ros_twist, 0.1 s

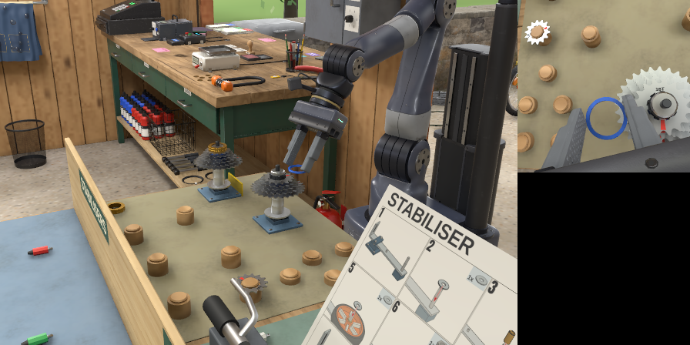R 427 109 1042, 54 13 -83, 23 -97 0, 41. Base. Camera 987 1044 1457, -42 -83 -37, -89 45 -1

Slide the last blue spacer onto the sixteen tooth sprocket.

twist: {linear: {x: 0.040, y: -0.167, z: 0.000}, angular: {x: 0.00, y: 0.00, z: 0.00}}
gripper: {position: 0.023}
cmd_vel: {linear: {x: 0.000, y: 0.000}, angular: {z: 0.00}}
